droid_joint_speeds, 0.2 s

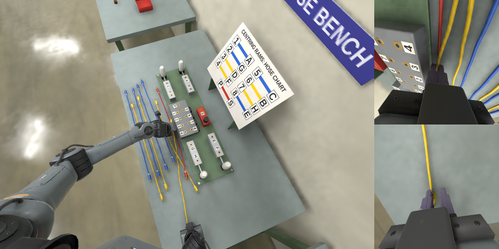R joints -2 31 -94 102 28 -65 35, 51 -52 31, 11 7 -99, 54 -84 0, 20. L joints 22 29 -56 70 -20 -38 -75, 511 202 34, 42 -7 -90, -44 85 -28, 5. Torso joints 647. Base. Camera 213 16 954, 35 11 -93, 29 -96 0

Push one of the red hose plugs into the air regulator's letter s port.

[0.02, -0.05, 0.37, 0.23, -0.29, -0.30, -0.04, 0.70, -0.09, 0.06, 0.16, 0.23, -0.08, -0.21, 0.00, 1.00, -0.001, 0.000, 0.000, 0.00]
